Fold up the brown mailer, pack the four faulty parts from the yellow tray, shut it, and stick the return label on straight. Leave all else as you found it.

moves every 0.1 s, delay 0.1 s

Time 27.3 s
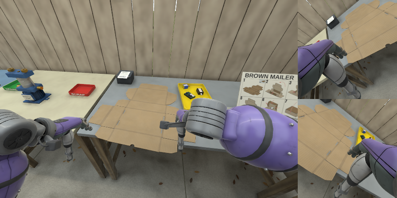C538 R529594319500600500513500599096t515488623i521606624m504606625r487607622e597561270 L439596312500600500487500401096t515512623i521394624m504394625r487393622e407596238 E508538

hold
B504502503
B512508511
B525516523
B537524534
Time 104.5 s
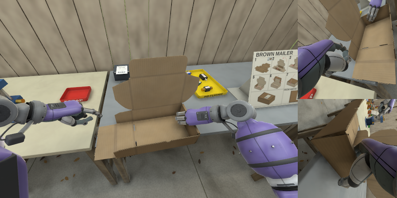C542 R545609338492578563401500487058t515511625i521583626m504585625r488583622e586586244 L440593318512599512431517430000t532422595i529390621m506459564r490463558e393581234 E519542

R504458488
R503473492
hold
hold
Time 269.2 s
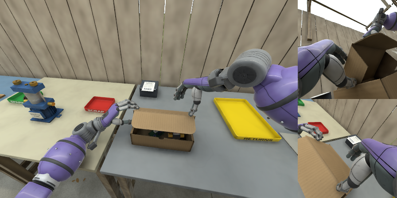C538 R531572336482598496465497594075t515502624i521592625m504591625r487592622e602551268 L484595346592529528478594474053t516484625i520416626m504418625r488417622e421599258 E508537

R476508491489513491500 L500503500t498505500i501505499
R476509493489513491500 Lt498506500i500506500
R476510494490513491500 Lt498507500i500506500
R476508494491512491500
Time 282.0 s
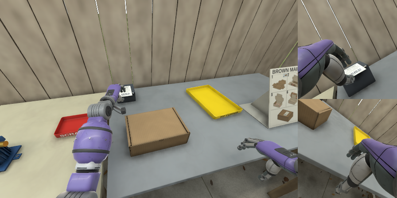C538 R592610302497598517484482597084t515497625i521596626m504597626r487597622e625535208 L464597386516572568503568427030t515476624i523430625m506431625r490460566e452602266 E508537

L501521510e482497505
L502513514e491494510
L502506516
L502504516
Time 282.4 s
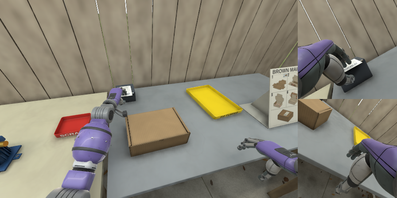C538 R592610302497598517484482597084t515497625i521596626m504597626r487597622e625535208 L465604391516572568503568427030t515476624i523430625m506431625r490460566e448600269 E508537

L502502517
L502503515
L501501510
hold
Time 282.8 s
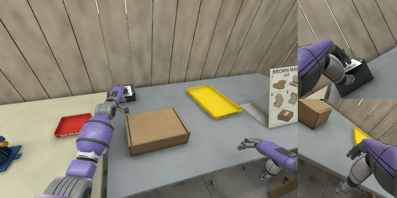C538 R592610302497598517484482597084t515497625i521596626m504597626r487597622e625535208 L465606397516572567503568427030t515476624i523430625m506431625r490460566e449597274 E508537

hold
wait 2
Lt500497500i500503500m500503500
Lt500495500i500505500m500505500
Lt500495500m500505500
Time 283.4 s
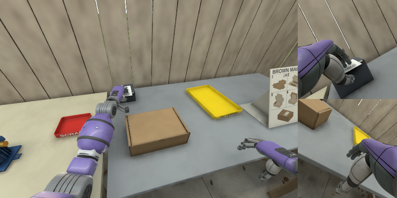C538 R592610302497598517484482597084t515497625i521596626m504597626r487597622e625535208 L465605398516572568503568427025t515473624i523433625m506434626r490460566e449596274 E508537

Lt500496500i500505500m500505500
Lt500496500i500505500m500505500
Lt500496500i500505500m500501500
Lt500496500i500505500m500500499
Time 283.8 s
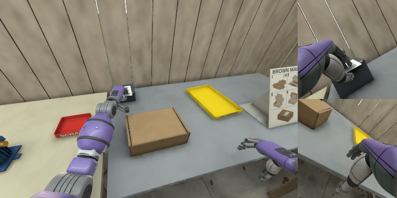C538 R592610302497598517484482597084t515497625i521596626m504597626r487597622e625535208 L465605398516572568503568427015t515468624i524439625m506437626r490460566e449597274 E508537

Lt500496500i500505500
L500501500t500496500i500505500
Lt500496500i500506500
Lt500495500i500500499
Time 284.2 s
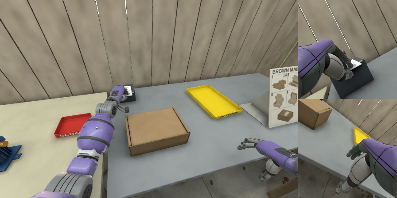C538 R592610302497598517484482597084t515497625i521596626m504597626r487597622e625535208 L465605398516572568503568427009t515464625i524443626m506437625r490460566e449597274 E508537

Lt500498499i499503499m500501500
Lt500494498i499505498m500503499r500500498
Lt500494497i499506498r500500497
L500500500i499506498m500504499
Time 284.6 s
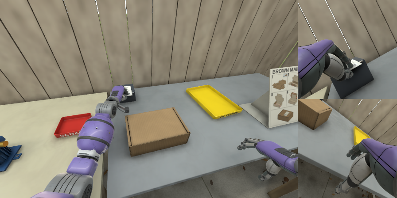C538 R592610302497598517484482597084t515497625i521596626m504597626r487597622e625535208 L465605398516572568503568427007t515463624i524444626m506437625r490460565e449597274 E508537

L500496498r500500497
L499491495r500500497
L499488493t500497499r500500497
L499485492
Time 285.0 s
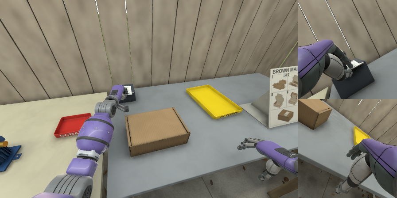C538 R592610302497598517484482597084t515497625i521596626m504597626r487597622e625535208 L465602396516572568503568427001t515459623i523447625m506440624r490460561e449597273 E508537

L500480493i500502500m500499500r500499497e495501498
L500474493t500501501i500499500r500499498e490499500
L499469493i500499500r500499500e484497502
L498468493e485496504
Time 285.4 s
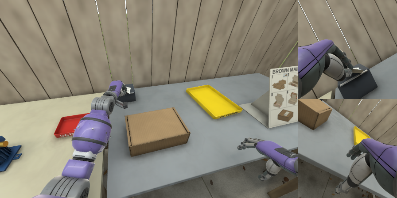C538 R592610302497598517484482597084t515497625i521596626m504597626r487597622e625535208 L465592393516572568503568427002t515460623i523447625m506439624r490459559e445597273 E508537

L499467493t500499500i500501500e490496505
L500470493i500501500e495496505
L500481495t501498499m500501500
Lt500499500
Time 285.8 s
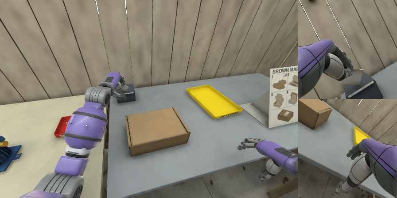C538 R592609302497598517484482597084t515497625i521596626m504597626r487597622e625535208 L465581390516572568503568427001t515459623i523448625m506439624r490458560e442596275 E508537

hold
hold
R484494514497493498500t500505500i500496500m500495500r500494500 L508496492493501501500i500501500r500500501
R468488528495487496500t500510500i500490500m500489500r500489500 L517492483485502501500
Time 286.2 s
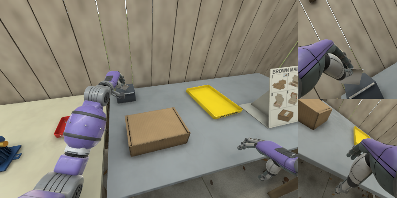C538 R590609304498599516481484597082t515498625i521595626m504596626r487596622e625536210 L466580389516574565502566424000t515459624i523448625m506440624r490458560e442595275 E508537

R459485535494483496500t500511500i500490500m500488500r500488500 L522490479481502501500e498487515
R458484535493482496500t500510500i500490500m500494500r500495500 L522491479480502502500e496484518
R458483535493482495500t500503500i500497500m500495500r500495500 L520491479481502502500t501498499i500502500m500501500e501483520
R459484534494483495500t500503500i500497500 L521492479481503501500t501497499r500500499
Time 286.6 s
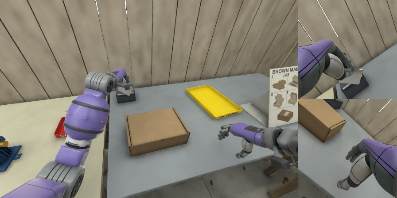C538 R573603318501600506457495590059t515510625i521583626m504585626r487585622e623543231 L475577379516589543499543410000t515459624i523448625m506440624r490458561e443590282 E508537

R459485535494483496500t500501500i500499500m500499500 L522491479481503502500t501496499i499502499
R460485534494483496500t500510499i500494499m500497499e476500558 L522492480481503502500i499503499m500502500r500500498e505477522
R459485534494483496500t500499500i500500499m500499500 L522492480480503502500t500496499e501474522
R459485534494484495500t500508499i500495499m500497499 L519493480482502501500m500502499r500499498e500475520
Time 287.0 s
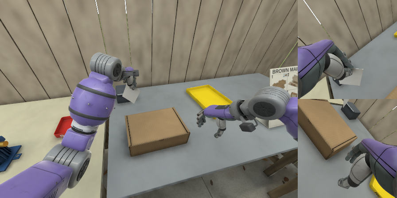C538 R557596332507600498436506576050t515515624i521580625m504581625r487583622e613544255 L484574370515598516494517402000t515459624i523448625m506441625r490458559e445581290 E508537

R458485534494483495500t500497500i500502500m500501500 L519494480489501501500t501495498e503486510
R459485534494483496500m500501500 L516498481497500500500e503500500
R460485534494484496500 L515502481507499499500i499504499m500501500
R461486532494484496500 L514505481514498499500
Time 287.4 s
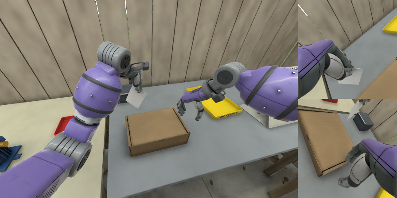C538 R540590345514599491420517558054t515513624i521581625m504582625r487582622e595541277 L491573361514598511494512401000t515458623i523448626m506442624r490457557e446580291 E508537

R474490520497490497500 L514504482518498499500t501496499
L514504482519498498500
R501500501 L515504481519497498500t501495499
L515504481519497498500
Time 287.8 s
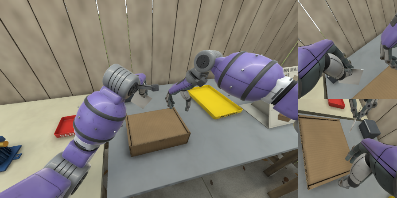C538 R533588350518598489416521550054t515512624i521582625m504582625r487582622e585539284 L497574355515592537498538407000t515459624i523449626m506442625r490457557e444591281 E508537

R500501501500500500500 L513505483519497499500
L513505483518498499500
L513505484518498499500
L513506483519497498500
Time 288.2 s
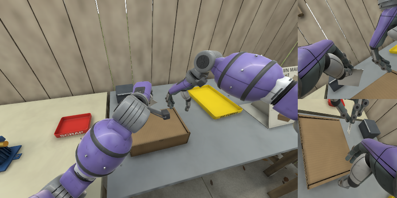C538 R533588351518598489416521550054t515512624i521582625m504582625r487582622e585540284 L502576348515578560502561421000t515459624i523449626m506442625r490457557e444599269 E508537

L513507483519497498500
L513507483519497499500e499513472
L513507484519497499500e500511474
L514508483519497499500e502510475
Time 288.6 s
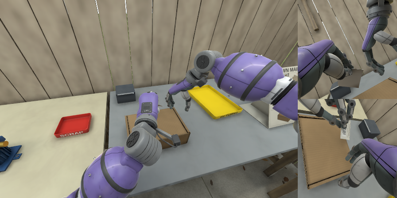C538 R533588351518598489416521550054t515512624i521582625m504582625r487582622e585540284 L507578342514559580507580440000t515459624i523449626m506442625r490457557e444605257 E508537

L515508483519497499500e501506483
L515507485517497499500e498501495
L510504491512499499500i499505498m500502499
R500500500
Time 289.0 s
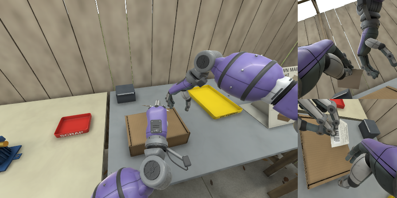C538 R533588351518598489416521550054t515512624i521582625m504582625r487582622e585540284 L513580337512539591510591460000t515459624i523449626m506442625r490457557e443607253 E508537

hold
hold
L500500500
L500500500500500499500
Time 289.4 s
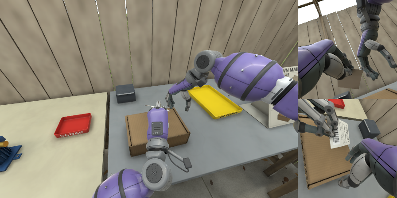C538 R533588351518598489416521550054t515512624i521582625m504582625r487582622e585540284 L513580337512538592510591461000t515459624i523449625m506442624r490457557e443607253 E508537

L499501499502500492500
L499501499504501485500
L499502500505502482500
L499502500506502481500
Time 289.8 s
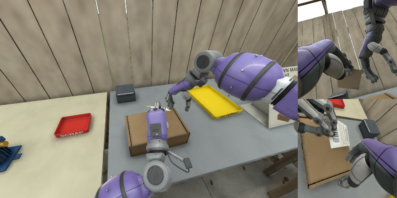C538 R533588351518598489416521550054t515512624i521582625m504582625r487582622e585540284 L513580336519531593525590465000t515459624i523449625m506442624r490457557e444607251 E508537

L499502500506502481500
L500501499505502481500
L500501500503501488500
L500501500
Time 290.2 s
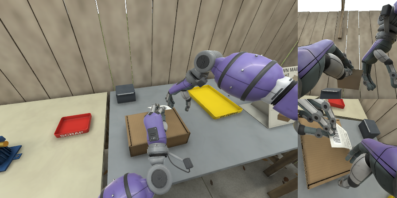C538 R533588351518598489416521550054t515512624i521582625m504582625r487582622e585540284 L513580336528519594545584470000t515459624i523449625m506442624r490457557e445608250 E508537

hold
hold
L500508497500501500500
L501516495e495500498
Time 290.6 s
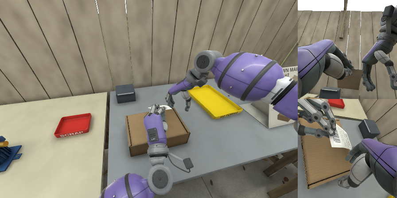C538 R533588351518598489416521550054t515512624i521582625m504582625r487582622e585540284 L513581336528518594546584470000t515459624i523449625m506442624r490457557e445608250 E508537

L501521494e495501498
L501521495500500499500
L501521496
L501521496
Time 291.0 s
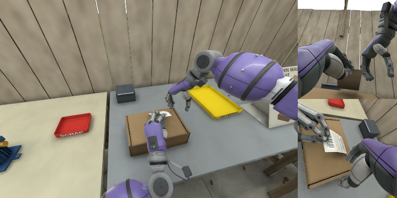C538 R533588351518598489416521550054t515512624i521582625m504582625r487582622e585539284 L514589334529518594546583470000t515459624i523449625m506442624r490457557e444608249 E508537

L501521495
L501519494
L501512496
hold
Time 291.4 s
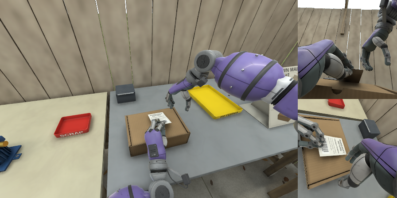C538 R533588351518598489416521550054t515512624i521582625m504582625r487582622e585539284 L514596332529518594546583470000t515459624i523449625m506442624r490457557e444608247 E508537

hold
hold
R481508495
R464516490
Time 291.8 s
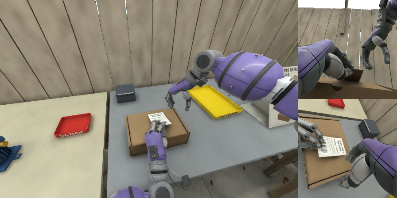C538 R531589350518598489416521550054t515512624i521582625m504582625r487582622e584540284 L514597332529518594546583470000t515459624i523449625m506442624r490457557e444608247 E508537

R458521488
R465520491e487506505
R476520493e489507504
R489516497e495506501 Lt502494498m500501500
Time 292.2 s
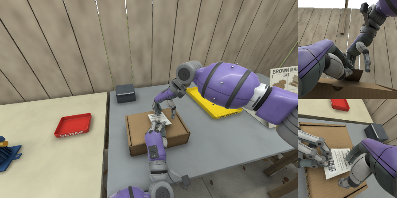C538 R517597346518598489416521550054t515512624i521582625m504582625r487582622e578544286 L514597332529518594546583470000t515459624i523449625m506442624r490457557e444608247 E508537

R496514499e497508500
R499511500e499506499
R500509500
hold
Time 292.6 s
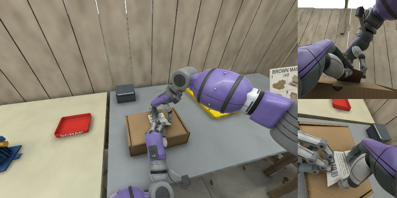C537 R515600346517598490416520550054t515510624i521579625m504580624r487582622e578546286 L514597332529518594546583470000t515459624i524449625m506442625r490457557e444608247 E508537

R502507499i500504501
Rm500503501
Rt500503500i500505501m500504501 Lt502496499i499504499
Lt501499500i500501500
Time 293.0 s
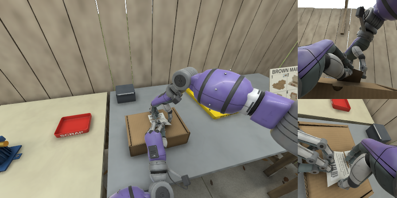C537 R515600346517598490416519550054t515510624i521579625m504580625r487582622e578546286 L514597332529518594546583470000t515459624i524449626m506442625r490457557e444608247 E508537

Rt500504500i501506501m500504501 Lt500501500i500499500m500499500
Lt500501500i500498500m500498500
Ri501507501m500504502 Lt500502500m500497500
Lt501503500i500497500m500497500
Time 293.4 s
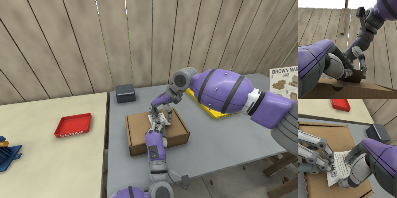C537 R515600346516598490416519550052t515513624i521579625m504581625r487582622e578546286 L514597332529518594546583470002t514460624i524447626m506440625r490457557e444608247 E508537

Rt499501500i500508501m499505502 Lt501507500i500492500m500494500r500501501
Rt500499500 Lt501513500i500485501m500491501r500502504
Ri501509500 Lt502514500i500489500m500493501r500501505
Ri501510500 Lt502513500m500498500r500501506
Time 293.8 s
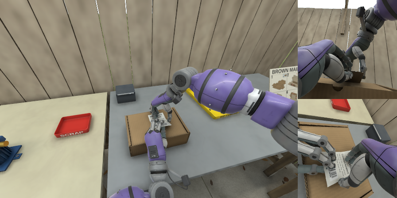C537 R515600346517598491415519550052t515513624i521579626m504581625r487582622e578546286 L514597332529518594546583470022t513470624i524435626m506432625r490459561e444608247 E508537

Rt500499500m500506501 Lt503509500m500502500
Ri501510500 Lt504506501r500501503
Ri501510500 Lt504503501m500501500
Lt504501501
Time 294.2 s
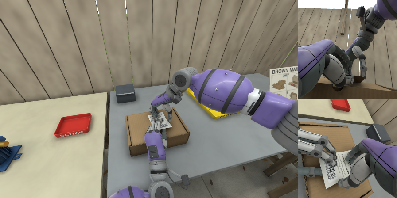C537 R515600346517598491415519550053t515512624i521580626m504581625r487582622e578546286 L514597332528518594546583470029t514478624i524434626m506434625r490460565e444608247 E508537

Ri500511500 Lt504500501
Lt504499501
Lt504498500
Rm500506501
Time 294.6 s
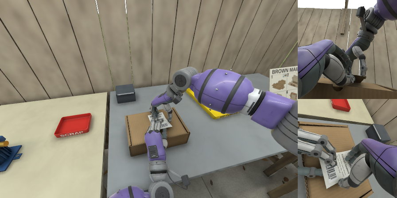C537 R515600346517598491415519550054t515512624i521580626m504582625r487582622e578546286 L514597332529518594546583470027t515476625i524434626m506434625r490460566e444608247 E508537

Ri500512500 Lt502498500
Ri500512499 L500501498t498498500
L500501493t497498500
L501500489
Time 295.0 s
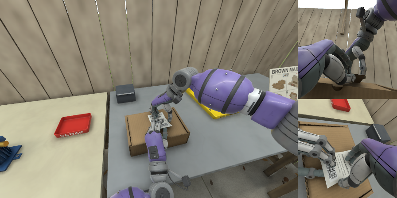C537 R515600346516598491415519550055t515512624i521582625m504582625r487582622e578546286 L514597330529518594546583470025t516473624i524434626m506434625r490460566e444609246 E508537

L501500487
L501498484
L500497481
Ri500509500 L497492473
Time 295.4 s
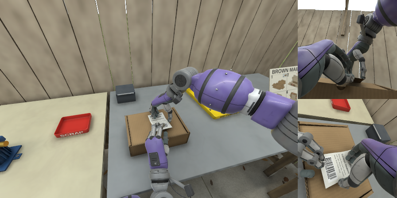C537 R515600346516598491415519550055t515512624i521583625m504582625r487582622e578546286 L515596323529518594546583470024t515473624i524434626m506434625r490460566e443609242 E508537

L494485464
Ri500508500 L493480458
L492479456
Ri500508501m500505501 L494485470
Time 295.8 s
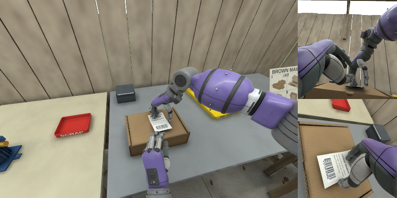C537 R515600346516598491415519550055t515512624i521583625m504582625r487582622e578546286 L512588307529519594546583469024t515473624i524434626m506434625r490460566e438610232 E508537

L497494488
Ri501507501
L500501502
hold
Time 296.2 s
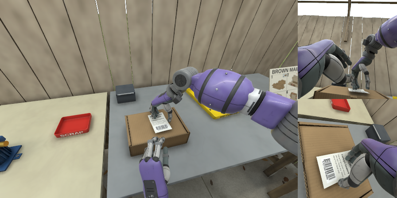C537 R515600346516598491415519550056t515512624i521582626m504583625r487582622e578546286 L511587303529518594546583470024t515473624i524434626m506434625r490460566e437609230 E508537

L500500501
Rm500503501
R502504495i500507499
R503497488m500502500
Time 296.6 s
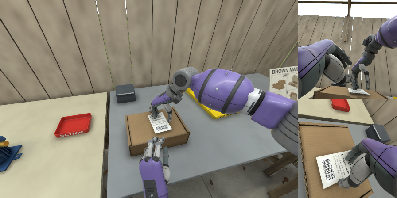C537 R516600346516598490416519550057t515512624i521584626m504584626r487582622e579545286 L511587303529518594546583470024t515473624i524434626m506434625r490460566e437609230 E508537

R505495481m500501500
R507496476i500498500m500499500
R506504479i500494500m500497500
R503512488i500494500
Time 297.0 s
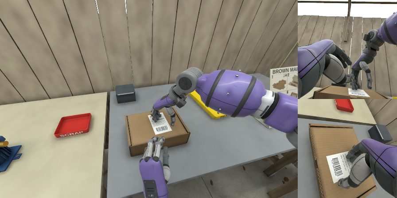C538 R518599337518598490416521550058t515512624i521586625m504584626r487582622e585545282 L511587303529518594546583470024t515473624i524434626m506434625r490460566e437609230 E508537

R501512497i500496500
Ri500498500m500499500
R503503495
R505495489i500499501m500501500
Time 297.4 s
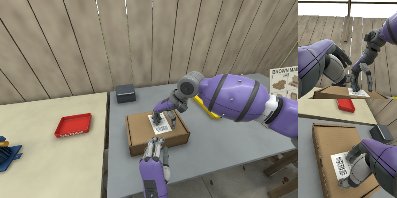C538 R518600336517598490416519550055t515512624i521583625m504581625r487582622e587546282 L511587303529518594546583470024t515473624i524434626m506434625r490460566e438609229 E508537

R506493482
R506495477
R505504479e513499491
R503512489e507502495
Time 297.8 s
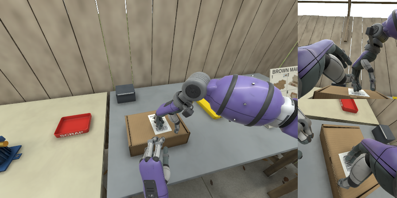C538 R520599328518598490416521550055t515512624i521581626m504582625r487582622e592545278 L511587303529518594546583470024t515473624i524434626m506434625r490460566e437609230 E508537

R501512497
Ri500501500
Ri500503500
hold
Ri500504500
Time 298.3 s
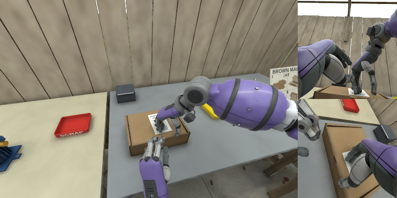C538 R520600327517598490416519550053t515512624i521580625m504581625r487582622e593546278 L511586303529518594546583470024t515473624i524434626m506434625r490460566e437609229 E508537

hold
Ri501504500m500501501 Li500499500
R501498498t500494500i501511500m500507501r500506500 L499491491t500506500i500494500m500494500e497499498
R501485497t500492500i501515500m501511501r500507500 L497477477t500511500i500488500m500488500
R510474497i500514500m501511501 L496476476t500516500i500484500m500484500
R524470496i500502500m500503500r500503500 L498488488t500518500i500483500m500483500
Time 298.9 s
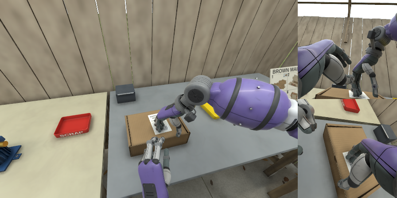C538 R521596326518598489416520550069t515506624i522592625m504590626r487588622e594543277 L511581297529519594546583469040t515480624i524425626m506425625r490460566e437609226 E508537

R537471495i499496500m500498499
R543472495
R545473495i500497500 L500500500
R546472494e524485475 Lm500499500
